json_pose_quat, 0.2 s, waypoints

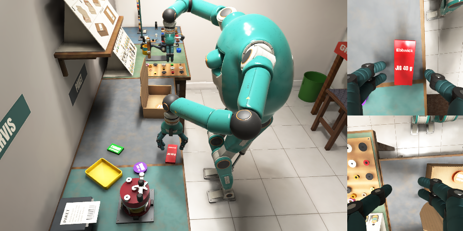R 366 -234 202, 0 0 -100, 1 100 0, 44, tips 0 -31 146, 12 30 146, -12 30 147. L 378 338 55, 0 0 -100, -99 16 0, 64, tips 0 41 145, 12 -40 146, -12 -40 146. Base. Camera 410 1077 838, -4 -77 -63, -100 5 0
{"right": {"position": [0.366, -0.234, 0.202], "rotation": [0.000, -0.004, -1.000, 0.002], "gripper": 0.044, "thumb": [0.000, -0.031, 0.146], "index": [0.012, 0.030, 0.146], "middle": [-0.012, 0.030, 0.147]}, "left": {"position": [0.378, 0.338, 0.055], "rotation": [0.000, -0.647, 0.763, 0.003], "gripper": 0.064, "thumb": [0.000, 0.041, 0.145], "index": [0.012, -0.040, 0.146], "middle": [-0.012, -0.040, 0.146]}, "base": [0.000, 0.000, 0.000]}

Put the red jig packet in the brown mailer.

{"right": {"position": [0.367, -0.234, 0.202], "rotation": [0.002, -0.004, -1.000, 0.002]}, "left": {"position": [0.381, 0.338, 0.013], "rotation": [0.000, -0.646, 0.763, 0.003], "gripper": 0.065, "middle": [-0.012, -0.039, 0.146]}}
